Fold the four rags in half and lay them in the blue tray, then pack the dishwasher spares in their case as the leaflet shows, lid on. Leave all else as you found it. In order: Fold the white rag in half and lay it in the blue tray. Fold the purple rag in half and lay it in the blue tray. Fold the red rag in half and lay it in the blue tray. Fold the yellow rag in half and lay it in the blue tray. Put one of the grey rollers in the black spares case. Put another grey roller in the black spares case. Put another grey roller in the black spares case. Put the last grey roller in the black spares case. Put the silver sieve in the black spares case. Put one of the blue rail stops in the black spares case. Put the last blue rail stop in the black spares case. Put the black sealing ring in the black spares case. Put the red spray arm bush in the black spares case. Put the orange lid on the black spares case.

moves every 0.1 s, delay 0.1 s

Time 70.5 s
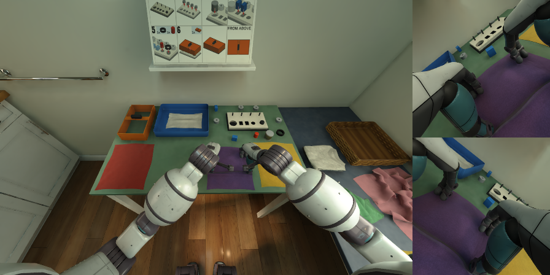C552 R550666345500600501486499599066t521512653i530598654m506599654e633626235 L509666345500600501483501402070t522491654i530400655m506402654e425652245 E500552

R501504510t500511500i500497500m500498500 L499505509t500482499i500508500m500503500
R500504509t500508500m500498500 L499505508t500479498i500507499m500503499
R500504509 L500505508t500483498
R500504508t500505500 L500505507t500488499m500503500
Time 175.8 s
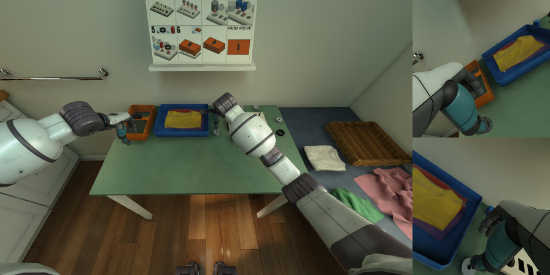C552 R514656404500600501499499600056t521520653i530596655m506596654e586629290 L410633361500600500501500400056t522481654i530404655m506404655e336573245 E500552

R499507492
R500506496
R500505498
R500504499
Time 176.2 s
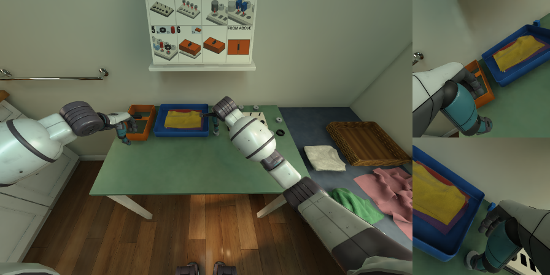C552 R513659402500600500499500600056t521520653i530596655m506596654e586631288 L410633361500600500501500400056t522481654i530404655m506404655e336573245 E500552

hold
hold
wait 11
R500500498
R500500496
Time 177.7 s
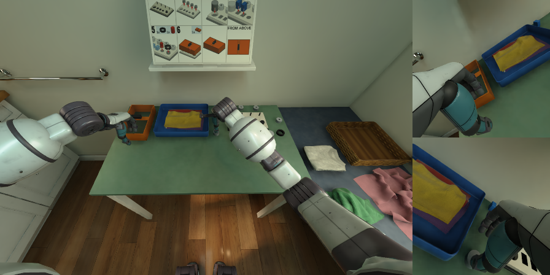C552 R513659401500600500499500600056t521520653i530596655m506596654e586631288 L410633361500600500501500400056t522481654i530404655m506404655e336573245 E500552

R500500493
R499499491
R499499490
R499500490
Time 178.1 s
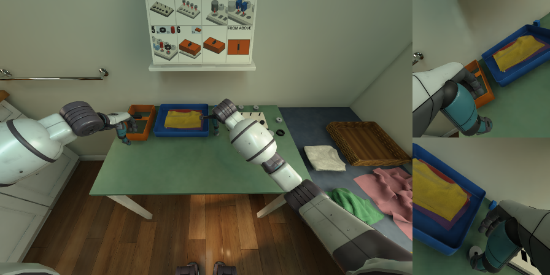C552 R513659398500600501499499600056t521520653i530596655m506596654e587632286 L410633361500600500501500400056t522481654i530404655m506404655e336573245 E500552

R499501491
R498502493
R499503495
R500504497
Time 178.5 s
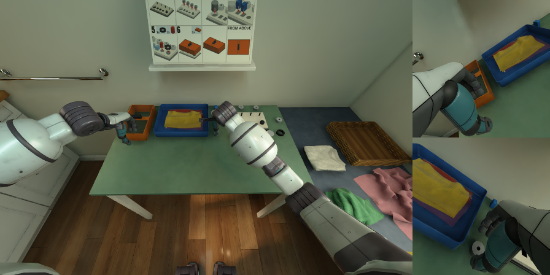C552 R513660395500600500499500600056t521520653i530596655m506596654e588633284 L410633361500600500501500400056t522481654i530404655m506404655e336573245 E500552

R500502499
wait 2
R500502500
R500504500
R500507500e502499500
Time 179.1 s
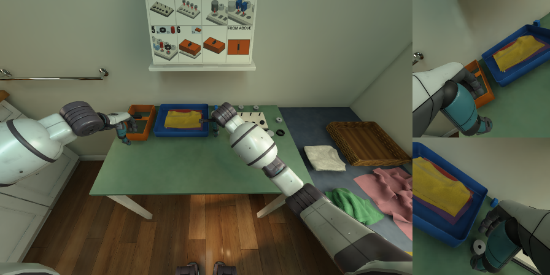C552 R513661395500600500499500600056t521520653i530596655m506596654e588633283 L410633361500600500501500400056t522481654i530404655m506404655e336573245 E500552

R500508500
R500508500
R500508500
R500505500
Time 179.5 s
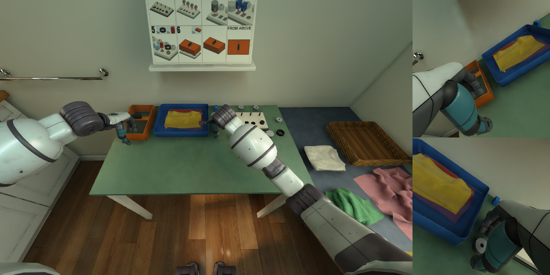C552 R513664395500600500499500600056t521520653i530596655m506596654e588634283 L410634361500600500501500400056t522481654i530404655m506404655e336573245 E500552

R500503500
R500502500
hold
hold
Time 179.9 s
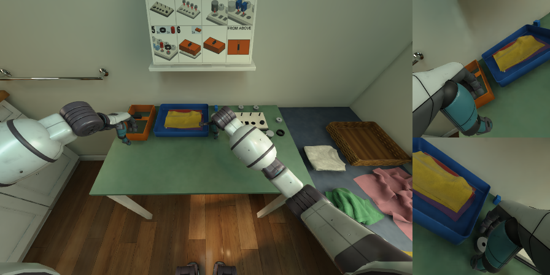C552 R513665395500600500499500600056t521520653i530596655m506596654e588634282 L410633361500600500501500400056t522481654i530404655m506404655e336573245 E500552

Rt500502500i500498500m500498500
Rt500506500i500495500m500495500
hold
Rt500505500i500494500m500495500
Rt500505500i500494500m500495500
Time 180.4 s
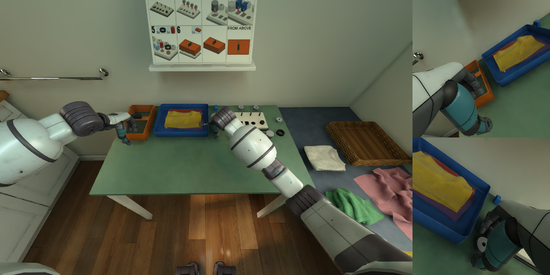C552 R513665395500600500499500600047t521525654i530592655m506592654e588634282 L410634361500600500501500400056t522481654i530404655m506404655e336573245 E500552

Ri500494500m500495500
Rt500505500i500494500m500495500
Rt500505500i500494500m500495500
Rt500505500i500493500m500495500
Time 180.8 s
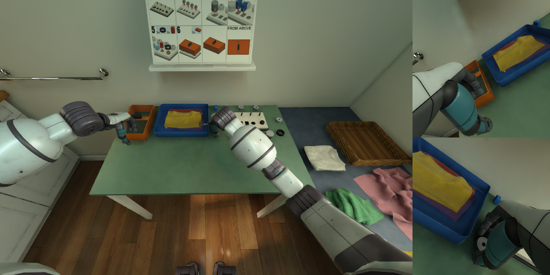C552 R513665395500600501499499600035t522530654i530586655m506585654e588634282 L410634361500600500501500400056t522481654i530404655m506404655e336573245 E500552

Rt500505499i500493499m500495500
Rt500500499i500492500m500501500
Ri500493500
Rt500506499i500497499m500497499
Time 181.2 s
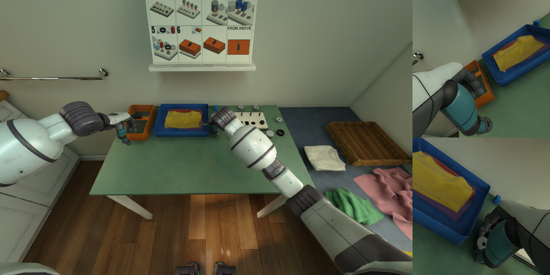C552 R513665395500600501499499600030t522531653i530580656m506584655e588634282 L410634361500600500501500400056t522481654i530404655m506404655e336573245 E500552

Rt501513498i500495498m500495499
Rt501517497i500492497m500494499
Ri500491497
Ri500490497m500493498
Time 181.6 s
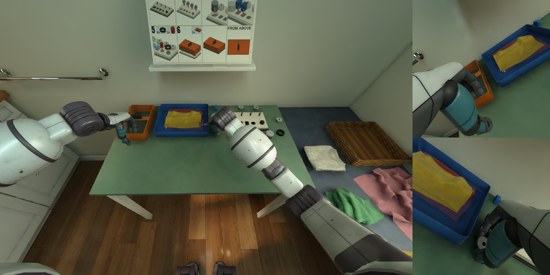C552 R513665395500600500499500600026t522534653i530579655m506583655e588634282 L410634361500600500501500400056t522481654i530404655m506404655e336573245 E500552

Rt501512497i500492498m500494498
Rt500510497i499494498m501495498
R500499500
R500496500
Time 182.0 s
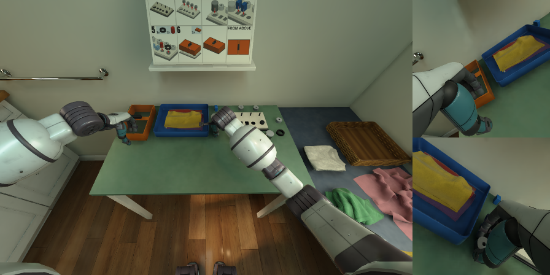C552 R513665395500600500499500600027t522533653i530579655m506582655e588634282 L410633361500600500501500400056t522481654i530404655m506404655e336573245 E500552

R501491501t501511498m500496499
R502485503
R503481505
R506478509
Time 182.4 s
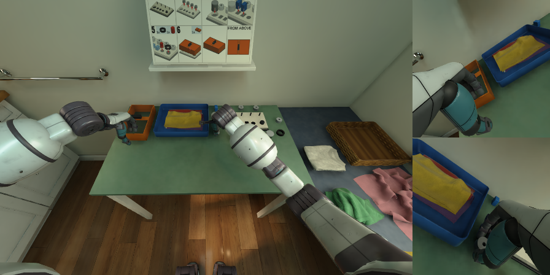C552 R513661395500600500499500600027t522533653i529579654m506582655e589632284 L410633361500600500501500400056t522481654i530404655m506404655e336573245 E500552

R510477513
R515479518
R517483521
R519490522
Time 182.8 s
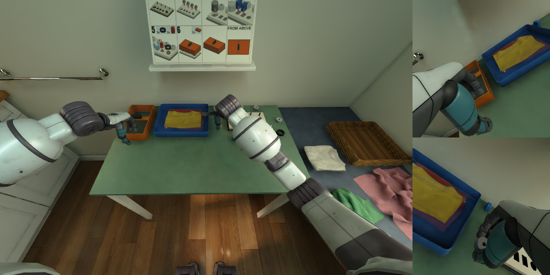C552 R518652401500600500499500600027t522533653i529579654m506582655e590628289 L410633361500600501501501400056t522481654i530404655m506404655e336573245 E500552

R520492524
R520496525e507488513
R520497525
R520499524
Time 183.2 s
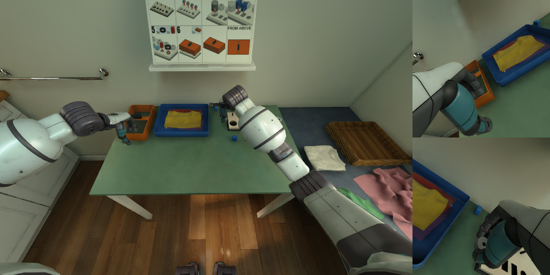C552 R526649411500600500499500600027t522533653i529579654m506582655e592623294 L410633361500600500501500400056t522481654i530404655m506404655e336573245 E500552

R520499524t501512497m500495498
R519501522t501511498
R517501520
R514501518
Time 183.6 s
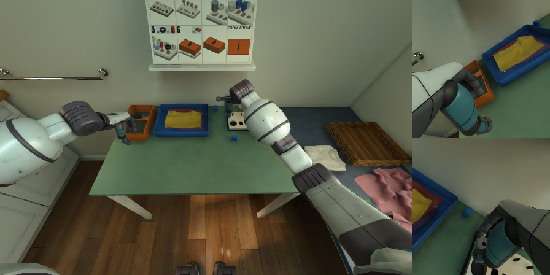C552 R534649420500600500499500600027t522533653i529579654m505582654e593620298 L410633361500600500501500400056t522481654i530404655m506404655e336573245 E500552

R512503516
R510504513
R508503510
R506504506
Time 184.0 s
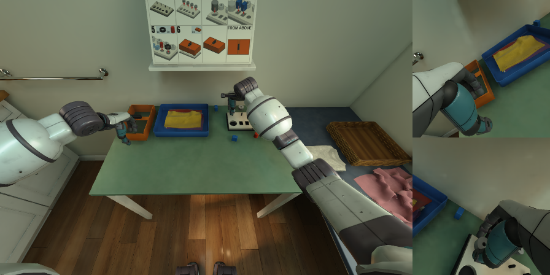C552 R539650427500600500499500600027t522533653i529579654m505582654e592618300 L410633361500600500501500400056t522481654i530404655m506404655e336573245 E500552

R504504504
R502503502
hold
hold
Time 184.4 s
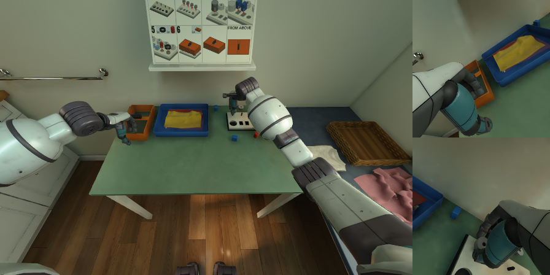C552 R540651428500600500499500600027t522533653i529579654m505582654e592617301 L410633361500600500501500400056t522481654i530404655m506404655e336573245 E500552

hold
R500501500
R500503500
R500506500
R500507500
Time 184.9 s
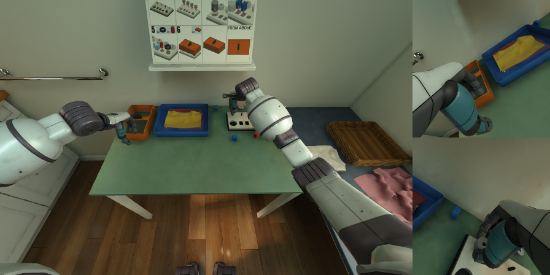C552 R540653428500600500499500600027t522533653i529579654m505582654e592618300 L410633361500600500501500400056t522481654i530404655m506404655e336573245 E500552

R500507500
R500507500
R500508500
R500507500
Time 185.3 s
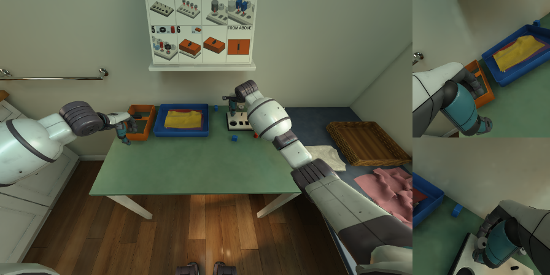C552 R540656428500600500499500600027t522533653i529579654m505582654e592619300 L410633361500600500501500400056t522481654i530404655m506404655e336573245 E500552

R500507500
R500507500
R500507500
R500505500
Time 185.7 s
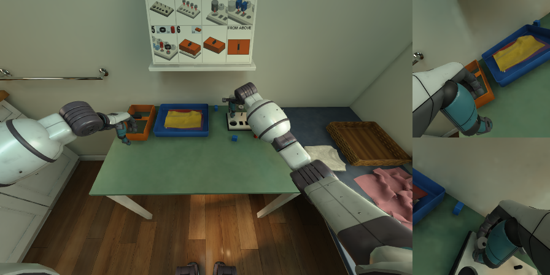C552 R540659428500600500499500600027t522533653i529579654m505582654e591619299 L410633361500600500501500400056t522481654i530404655m506404655e336573245 E500552

R500503500
R500502500
hold
R500501500t500511498
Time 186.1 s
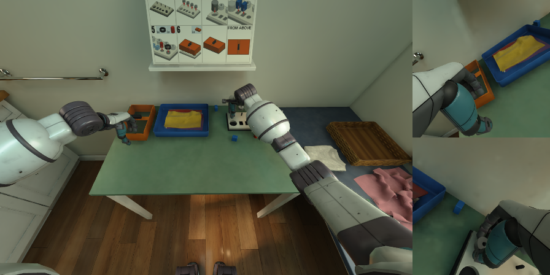C552 R540660428500600500499500600027t522533654i529579654m505582654e591620299 L410633361500600500501500400056t522481654i530404655m506404655e336573245 E500552

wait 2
R500502500t500513496i500493498m501495498
R500503500t500515496i500492498m501494498
R500504500
hold
R500505500
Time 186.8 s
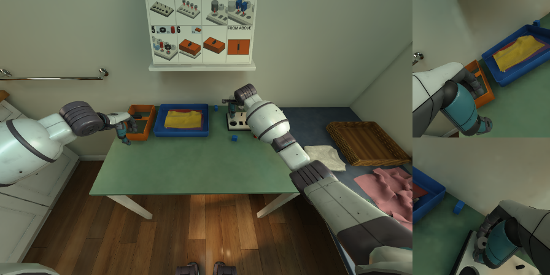C552 R540660429500600501499499600026t521533653i530579654m506582654e591620299 L410633361500600501501501400056t522481654i530404655m506404655e336573245 E500552

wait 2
R500503500
R500502500
R500501500
R500499500
R500498500
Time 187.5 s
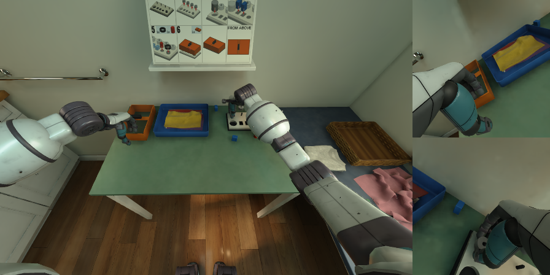C552 R540660428500600500499500600026t521534653i530579654m506582654e591620299 L410633361500600500501500400056t522481654i530404655m506404655e336573245 E500552

R500497500t501513497i500493498
Rt500511498i500495499m501495499
hold
Rm500495498
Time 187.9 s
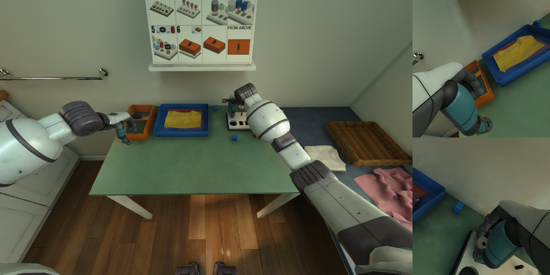C552 R540659428500600500499500600027t521533653i530579655m506583655e591620299 L410633361500600501501501400056t522481654i530404655m506404655e336573245 E500552

Rt501511498m500494498
hold
R500501500
R500502500
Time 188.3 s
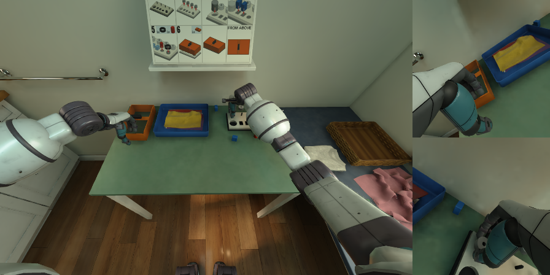C552 R540659428500600500499500600027t521533654i530579655m506582655e591620299 L410633361500600500501500400056t522481654i530404655m506404655e336573245 E500552

R500503500
hold
hold
R500501500
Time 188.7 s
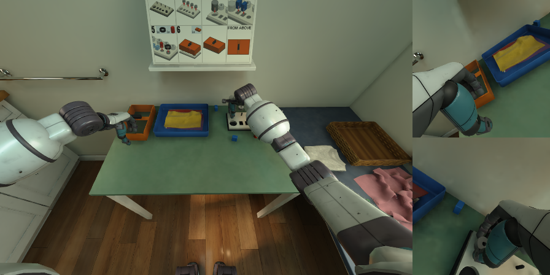C552 R540659428500600500499500600027t521533654i530579655m506582655e591620299 L410633361500600500501500400056t522481654i530404655m506404655e336573245 E500552

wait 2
Rt501505499i500497499m500497499 L495500496
Rt501500500i500499500m500499500 L490499492499499500500
Rt500499500i500501500m500501500 L484498486500497500500
Ri500501500 L480499482500496500500
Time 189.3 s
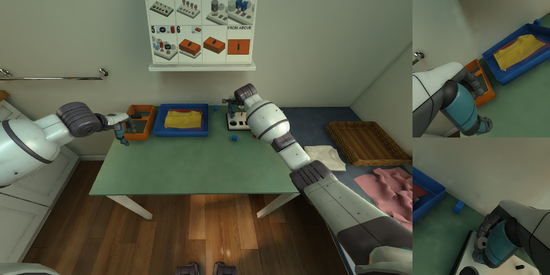C552 R540659428500600500499500600028t522532654i530579655m506583655e591620299 L407633359500600500502500400056t522481654i530404655m506404655e334569241 E500552

Rt499500500i500502500m500502500 L474499477500496500500
R500500500t500499500i500502500 L470498473500496500500
Rt500495500i500506500m500505500 L467497471500495500500
Rt500491500i500512500m500507500 L467498471499494500500
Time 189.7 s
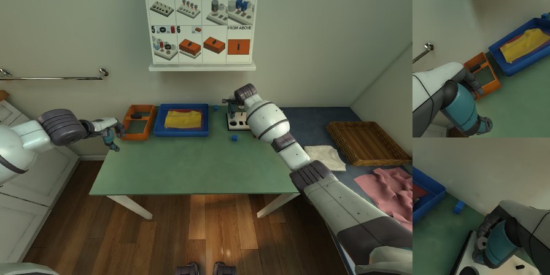C552 R540659428500600500499500600032t521531654i530581655m505585655e591620299 L396632349500600501508501400056t522481654i530404655m506404655e329550231 E500552

R501497500t500491500i500514500m500510500 L467498471499495500500
R501493500m500506500 L467498471500495500500
R501489499500499500500i500503500 L467498470500495500500e502442480
R502487498500498500500i500499500 L467497470499495499500
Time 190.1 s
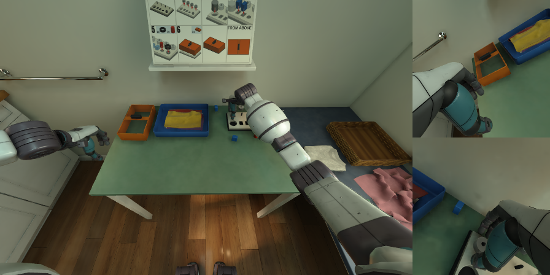C552 R540658428500600500499500600053t521522654i530596655m505595655e592619299 L383632337499600501515501401056t522481654i530404655m506404655e328525222 E500552

R504486497500497500500 L466497471499494499500
R505487496500496500500 L468498471499494500500
R506491495499495500500t500501500 L472499474500495500500
R507493495499495500500 L476499479500497500500
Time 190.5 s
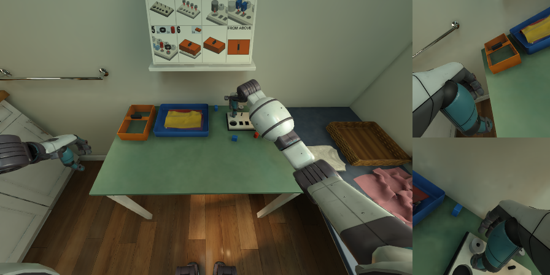C552 R542652427500600501494499600053t521521654i530594655m505595655e595618299 L369631325500600500523500403056t522481654i530404655m506404655e331508215 E500552

R506496496500496500500e511496498 L482499484499498500500
R504498497500497500500 L488499489499498500500
L493500494
hold
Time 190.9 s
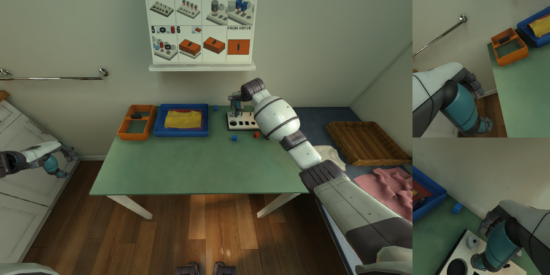C552 R544651425500600500489500599052t521522654i530594655m505595655e599617298 L363630319501600500526500404056t522481654i530404655m506404655e333502212 E500552

R500500500
hold
hold
R500500498 B501500500
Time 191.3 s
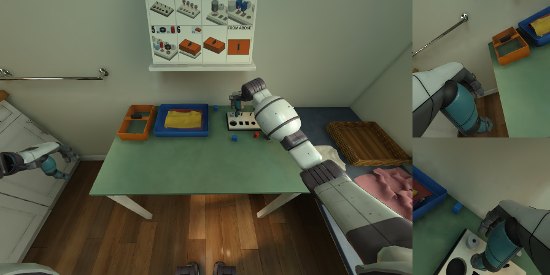C552 R544651425500600500489500599052t521522654i530594655m505595655e599617298 L362630318500600500526500404056t522481654i530404655m506404655e333502212 E500552

R500500497 B502500500
R500501496 B504500500
R500501495 L500500501 B506500500
R500501493 B508500500
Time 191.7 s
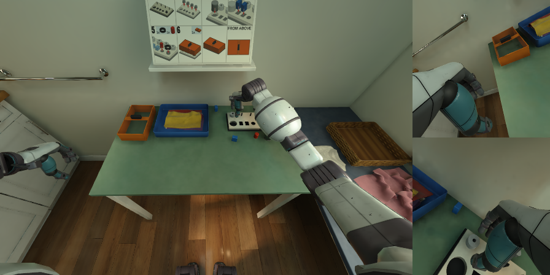C552 R544651424500600500489500599052t521522654i530594655m505595655e599617297 L362630319500600500526500404056t522481654i530404655m506404655e333502213 E500552

R500500491 B509500500
R500501489 B511500500
R500500488 B512500500
R500500487 B513500500
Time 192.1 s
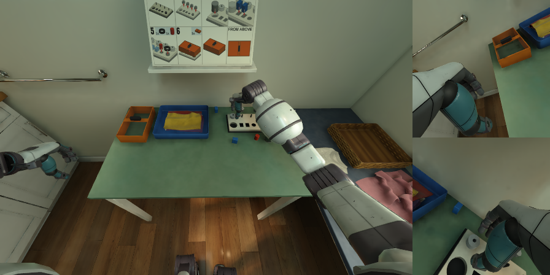C552 R544651420500600500489500599052t521522654i530594655m505595655e602619295 L362630319500600500526500404056t522481654i530404655m506404655e333502213 E500552

R500501486 B514500500
R500501485 B515500500
R500500485 B516500500
R501500484 B517500500
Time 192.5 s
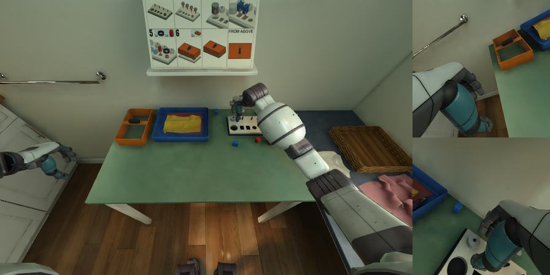C552 R544651414500600500489500599052t521522654i530594655m505595655e604621290 L362630319500600500526500404056t522481654i530404655m506404655e333502213 E500552

R501501483 B517500500
R500500483 B517500500
R499500483 B517500500
R499500483 B518500500
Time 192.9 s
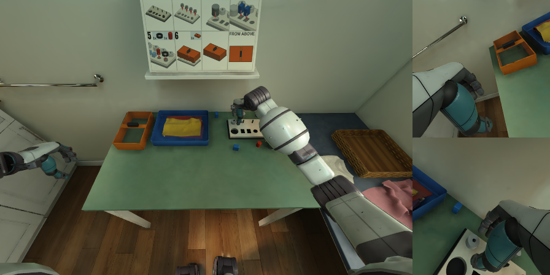C552 R544651407500600500489500599052t521522654i530594655m505595655e607623285 L362630319500600500526500404056t522481654i530404655m506404655e333502213 E500552

R500500483 B517500500
R501501483 B517500500
R500501484 B516500500
R499499485 B515500500
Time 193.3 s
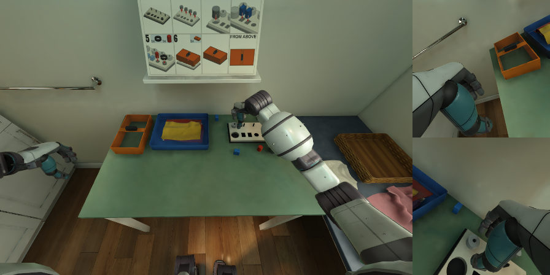C552 R545651400500600500489500599052t521522654i530594655m505595655e610624281 L362630319500600500526500404056t522481654i530404655m506404655e333502213 E500552

R500500486e508500492 B514500500
R500499487 B513500500
R500500488 B512500500
R499501490 B510500500
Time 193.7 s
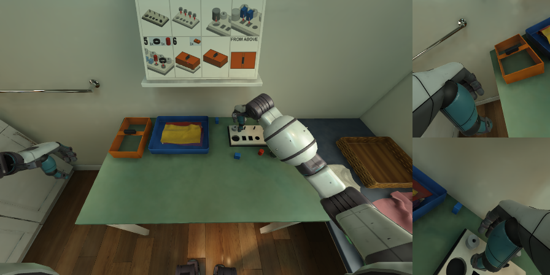C552 R544651394500600500489500599052t521522654i530594655m505595655e613625277 L362630319500600500526500404056t522481654i530404655m506404655e333502213 E500552

R500500491 B509500500
R500499493 B507500500
R500499494 B506500500
R501501496
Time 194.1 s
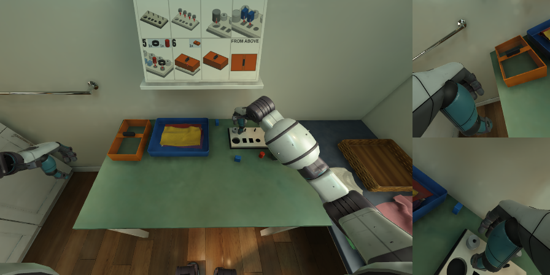C552 R544651391500600500489500599052t521522654i530594655m505595655e614625275 L362630319500600500526500404056t522481654i530404655m506404655e333502212 E500552

B502500500
R500500499
hold
hold
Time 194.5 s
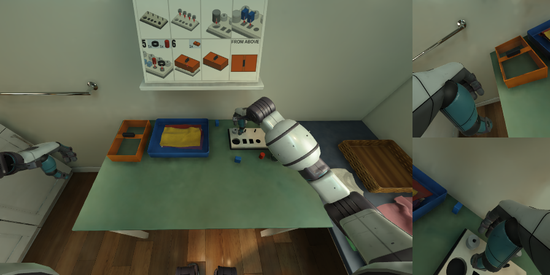C552 R544651390500600500489500599052t521522654i530594655m505595655e614625274 L362630319500600500526500404056t522481654i530404655m506404655e333502212 E500552

hold
R502500502500498500500
R503500504500495499500
R506499507500491499500
R507499509501488499500
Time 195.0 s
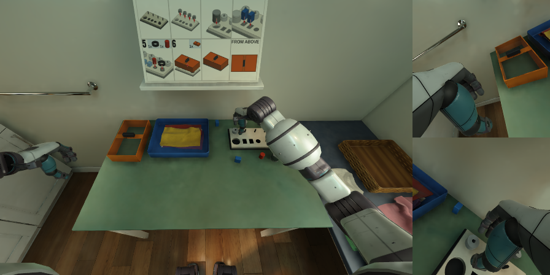C552 R545651391501600500484500599052t521522654i530594655m505595655e616624275 L362630319500600500526500404056t522481654i530404655m506404655e333502212 E500552

R509499512501485499500
R510500513501483499500
R511499515501481499500
R511499515501481499500
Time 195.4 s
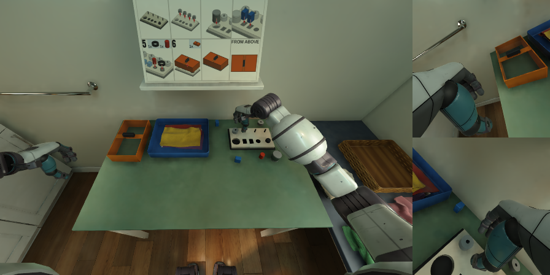C552 R549651396503600502463499593052t521522654i530594655m505595655e620618278 L362630319500600500526500404056t522481654i530404655m506404655e333502212 E500552

R511499515501481498500
R511500515501481499500
R509499515501481499500
R509500515501482499500
